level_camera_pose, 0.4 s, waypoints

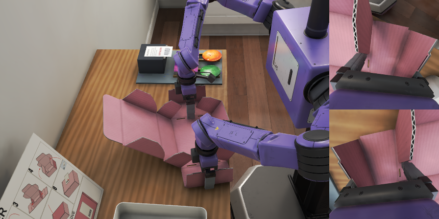R 23 964 1036, 1 100 -7, 13 -7 -99, 94. L 64 964 729, -1 100 6, 13 6 -99, 94. Base. Camera 980, -5 68 73, 100 7 0
R506741509501600493513493401094 L516741432499600506513506401094 B500500500

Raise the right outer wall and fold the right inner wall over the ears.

R507735507502599484513484402094 L516735434498599516513516402094
